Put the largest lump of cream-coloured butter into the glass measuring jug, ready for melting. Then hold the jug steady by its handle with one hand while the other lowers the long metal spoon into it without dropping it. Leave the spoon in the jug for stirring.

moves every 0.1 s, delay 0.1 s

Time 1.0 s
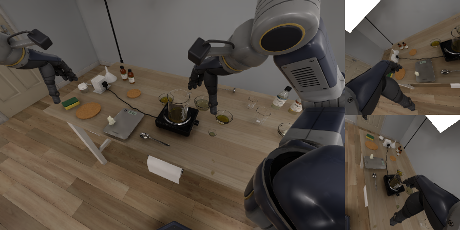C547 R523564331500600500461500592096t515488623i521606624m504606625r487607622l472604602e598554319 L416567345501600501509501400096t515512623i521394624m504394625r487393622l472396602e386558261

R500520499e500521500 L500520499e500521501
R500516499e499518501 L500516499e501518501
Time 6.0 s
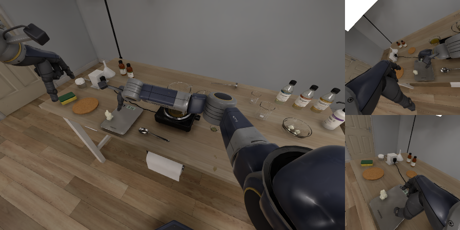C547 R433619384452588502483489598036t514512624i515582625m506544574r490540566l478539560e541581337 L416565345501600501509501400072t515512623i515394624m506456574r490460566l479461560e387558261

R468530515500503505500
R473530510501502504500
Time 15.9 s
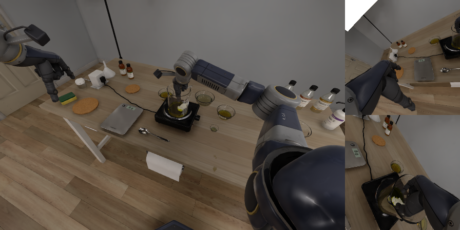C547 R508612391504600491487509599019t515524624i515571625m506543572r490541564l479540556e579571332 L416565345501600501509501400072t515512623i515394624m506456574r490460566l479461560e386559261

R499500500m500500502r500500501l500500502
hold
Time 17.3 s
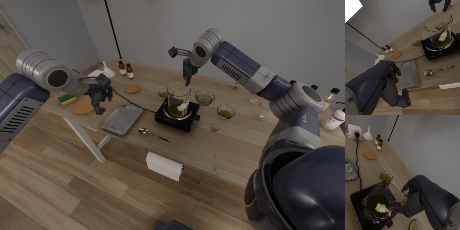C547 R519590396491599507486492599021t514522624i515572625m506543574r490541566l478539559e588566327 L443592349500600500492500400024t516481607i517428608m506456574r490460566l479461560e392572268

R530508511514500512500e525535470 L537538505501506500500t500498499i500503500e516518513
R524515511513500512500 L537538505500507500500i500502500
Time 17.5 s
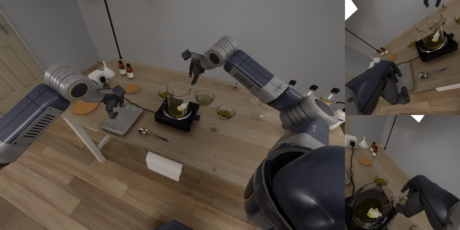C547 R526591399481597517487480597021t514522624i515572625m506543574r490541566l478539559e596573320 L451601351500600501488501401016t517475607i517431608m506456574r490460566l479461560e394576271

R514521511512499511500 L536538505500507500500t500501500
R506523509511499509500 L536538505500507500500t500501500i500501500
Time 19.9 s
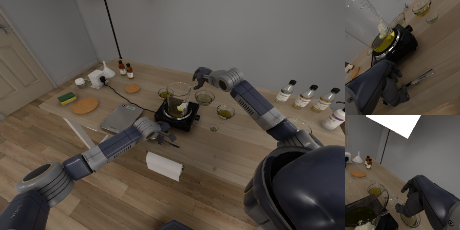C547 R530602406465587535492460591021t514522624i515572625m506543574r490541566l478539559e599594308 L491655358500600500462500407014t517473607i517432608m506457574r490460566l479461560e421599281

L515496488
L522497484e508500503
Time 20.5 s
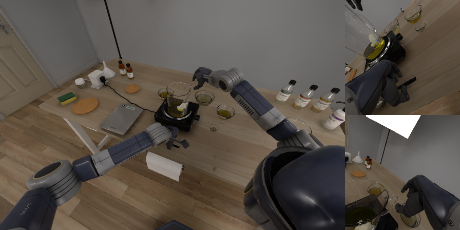C547 R530602406465587535492460591021t514522624i515572625m506543574r490541566l478539559e599595308 L503655350500600500462500407014t517473607i517432608m506457574r490460566l479461560e425600283

hold
hold
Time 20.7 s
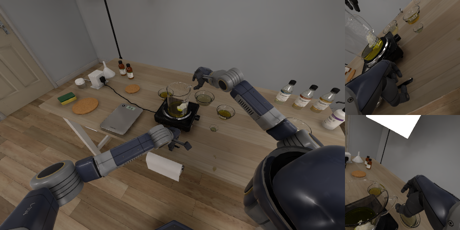C547 R530603406465587535492460591021t514522624i515572625m506543574r490541566l478539559e599595308 L504656349500600500462500407014t517473607i517432608m506457574r490460566l479461560e427601283

hold
L500499499
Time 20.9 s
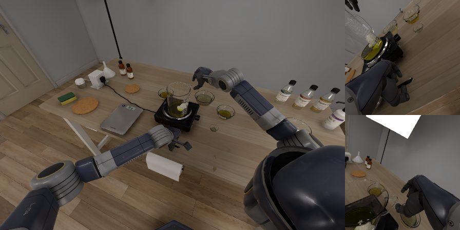C547 R530603406465587535492460591021t514522624i515572625m506543574r490541566l478539559e599595308 L504656349500600500462500407014t517473607i517432608m506457574r490460566l479461560e427601283

L500500499
L500505499501499499500
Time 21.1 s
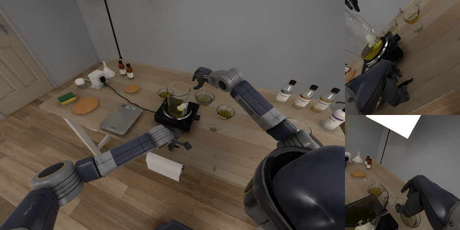C547 R530603406465587535492460591021t514522624i515572625m506543574r490541566l478539559e599595308 L505656349500600500462500407014t517473607i517432608m506457574r490460566l479461560e427601283

L500510499
L499509499
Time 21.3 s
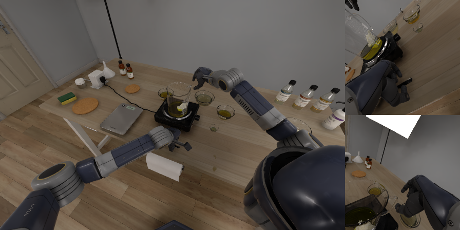C547 R530603406465587535492460591021t514522624i515572625m506543574r490541566l478539559e599595307 L505657349501600500463500407014t517473607i517432608m506457574r490460566l479461560e427601283

L500505499
L500503499
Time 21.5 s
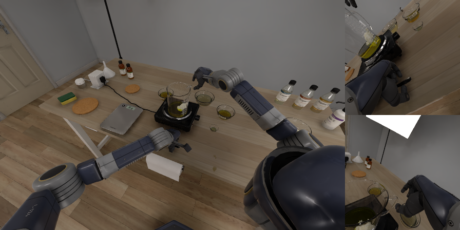C547 R530603406465587535492460591021t514522624i515572625m506543574r490541566l478539559e599595308 L505659349501600501463501407014t517473607i517432608m506457574r490460566l479461560e427602282

hold
hold
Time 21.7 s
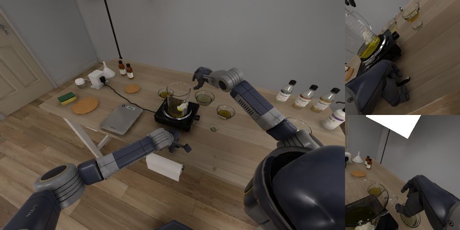C547 R530603406465587535492460591021t514522624i515572625m506543574r490541566l478539559e599595308 L505660349501600501463501407014t517473607i517432608m506457574r490460566l479461560e428603282

hold
hold
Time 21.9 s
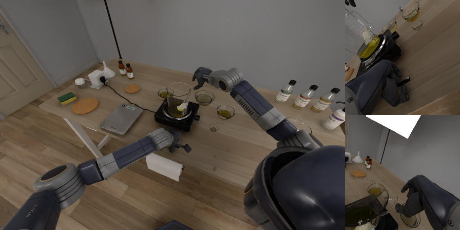C547 R530603406465587535492460591021t514522624i515572625m506543574r490541566l478539559e599595308 L505660349501600501463501407014t517473607i517432608m506457574r490460566l479461560e428603282

hold
L499500498
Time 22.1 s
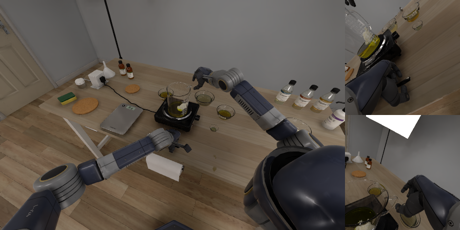C547 R530603406465587535492460591021t514522624i515572625m506543574r490541566l478539559e599595308 L505660349501600501463501407014t517473607i517432608m506457574r490460566l479461560e428603282

hold
L500500499t501495500i501505500
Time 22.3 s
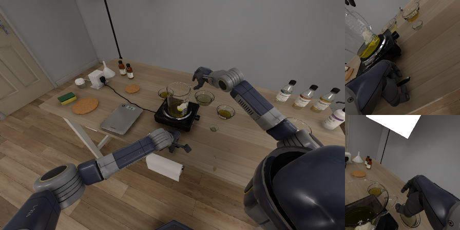C547 R530603406465587535492460591021t514522624i515572625m506543574r490541566l478539559e599595308 L505660349501600501463501407014t517473607i517432608m506457574r490460566l479461560e428603282

L500500499
Li500505500
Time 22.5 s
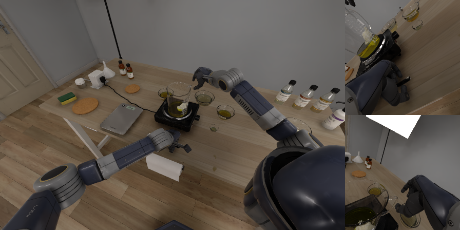C547 R530603406465587535492460591021t514522624i515572625m506543574r490541566l478539559e599595308 L505660349501600501463501407010t517471607i518435608m506457574r490460566l479461560e428603282

Li500505500
Li501505500
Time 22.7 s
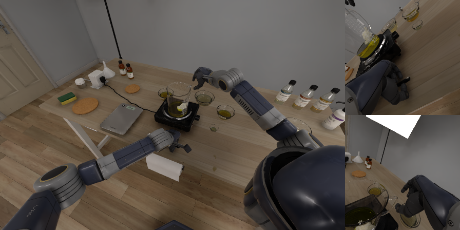C547 R530603406465587535492460591021t514522624i515572625m506543574r490541566l478539559e599595308 L505660349501600501463501407006t518468607i518437608m506457574r490460566l479461560e428603282

Lt500499500i501505500
Lt500497500i501505500
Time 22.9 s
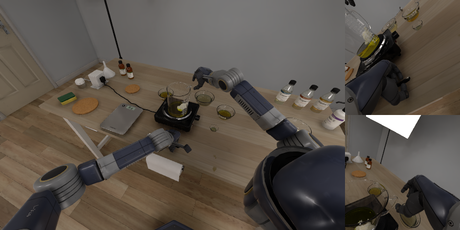C547 R530603406465587535492460591021t514522624i515572625m506543574r490541566l478539559e599595308 L505660349501600501463501407004t518468607i519441608m506457574r490460566l479461560e428603282

Lt499496500i500505500
Li500505499
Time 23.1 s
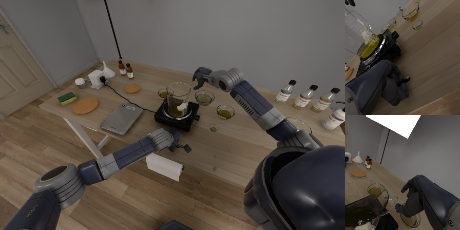C547 R530603406465587535492460591021t514522624i515572625m506543574r490541566l478539559e599595308 L505660349501600501463501407001t518466607i519444608m506457574r490460566l479461560e428603282

Lt500500499i500502499
Lt501498497i501504497m500500498r500500498l500500498
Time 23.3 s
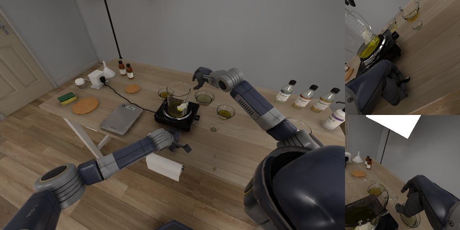C547 R530603406465587535492460591021t514522624i515572625m506543574r490541566l478539559e599595308 L505660349501600501463501407001t517466608i518444609m506457574r490460566l479461560e428603282

L499501499t501497497m500500497r500500497
Lt501495498i501505498m500500497l501500497
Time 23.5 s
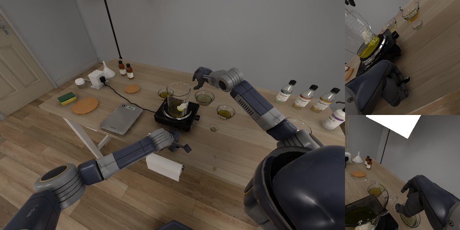C547 R530603406465587535492460591021t514522624i515572625m506543574r490541566l478539559e599595308 L505660349501600501463501407001t518467607i519445608m506457573r490460565l479461559e428603282

Lt500495498m500500497r500500497
L500501499m500500497r500500497l501500498
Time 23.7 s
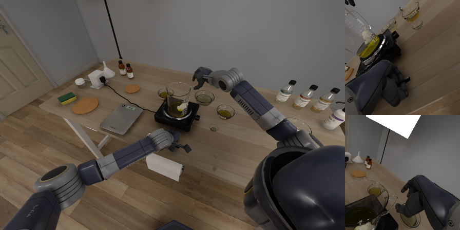C547 R530602406465587535492460591021t514522624i515572625m506543574r490541566l478539559e599595308 L505660349501600501463501407001t518466607i519445608m506457571r490460563l479461557e428603282

Lt500495497m500500497r500500497l500500498
hold
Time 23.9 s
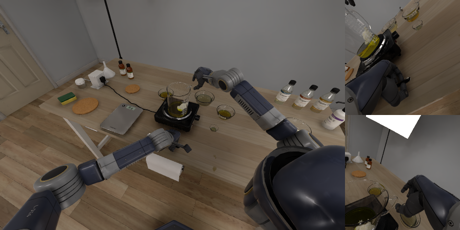C547 R530602406465587535492460591021t514522624i515572625m506543574r490541566l478539559e599595308 L505660349501600501463501407001t518467607i519445608m506456569r490460562l479461556e428603282

R499499499 Lm500499498r500499499l500499498
hold
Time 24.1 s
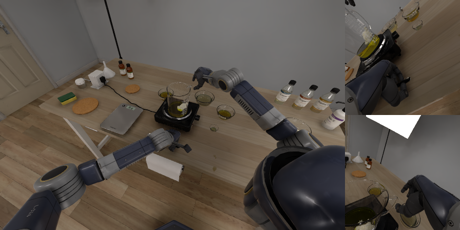C547 R530602406465587535492460591021t514522624i515572625m506543574r490541566l478539559e599595308 L505660350501600501463501407001t518467607i519445608m506456568r491460560l479461555e428603282

hold
R498503501500499500500t500503500i500497500 L499499498499500498500
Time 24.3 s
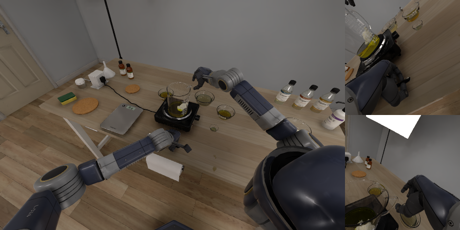C547 R529602406465587535492460591021t514522624i515572625m506543574r490541566l478539559e599595308 L505660350501600501463501407001t518467607i519445608m506456567r491459560l479460554e428603282

R496507503t501504500i501495499 L499496499498500496500
R495511504t500502500i500497500e496502503 L498490500497500493500
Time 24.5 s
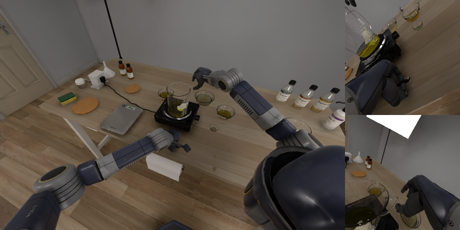C547 R529604407465587535492460591019t515523624i515571625m506543574r490541566l478539559e599595308 L505660349503600499463500407001t518466607i519445609m506455567r491459560l479460554e427603282

R494512505t500503500i500496500e495503503 L497485500496500489500
R495509503i499499500e495504502 L496482499495500486500
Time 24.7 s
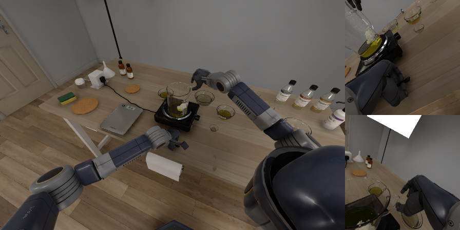C547 R528607408465587535491460591016t515525624i515569625m506543574r490541566l478539559e598595308 L504658349509600497463500407001t518466607i519445609m506455567r491459560l479460554e426603281

R496506500t500503500i500495500e497503501 L495480500494500485500
R498502499t500503500i500495500 L494479501493500485500
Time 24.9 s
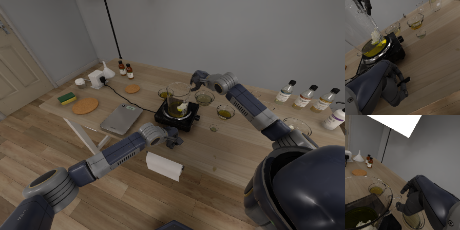C547 R527609409465587535491460591014t515526624i515567625m506543574r490541566l478539559e597596309 L504654349520598493463501407001t518466607i519445609m506455567r491459560l479460554e423604279

Rt500504500 L493479502493500484500
R500499499i500495500 L492479502494500484500
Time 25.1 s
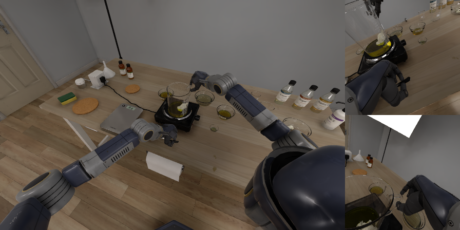C547 R527609409465587535491460591010t515528624i515564625m506543574r490541566l478539559e597597309 L503649350532594488463500407001t518466607i519445609m506455567r491459560l479460554e421604278

Rt500503500i500495500 L491479502494499484500
Rt500503500i501495500 L490480502493499484500
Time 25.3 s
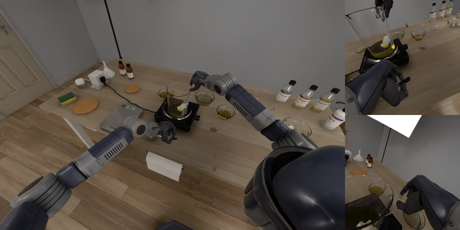C547 R527609409465587535491460591007t515530624i515562626m506543574r490541566l478539559e596597309 L502644350543589484463501407001t518466607i519445609m506455567r491459560l479460554e418605276

Rt500503500i501495500 L489480503493500484500
Rt500504500i501495500 L489479503494500485500
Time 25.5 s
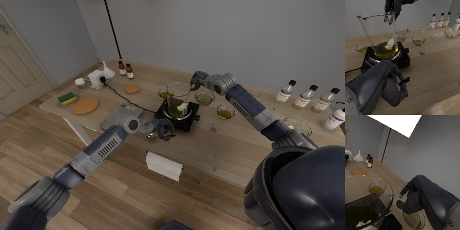C547 R527609409465587535491460591004t515532624i516558626m506543574r490541566l478539559e597597309 L500640351554582480464500407001t518466607i519445609m506455567r491459560l479460554e417606274

Rt500504500i500494500 L489478503495500486500
Rt500504500i500500499 L491475502496500488500e497497501
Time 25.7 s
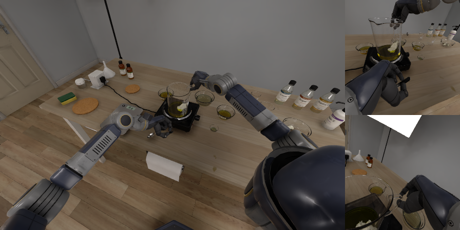C547 R527609409465587535491460591001t515534624i516556626m506543574r490541566l478539559e597597309 L498635352563574476464500407001t518466607i519445609m506455567r491459560l479460554e417607273

Rt500501500i500497499 L494471502497499491500
Rt500506498i501492497m500500499r500500499l501500499 L497466503498498492500
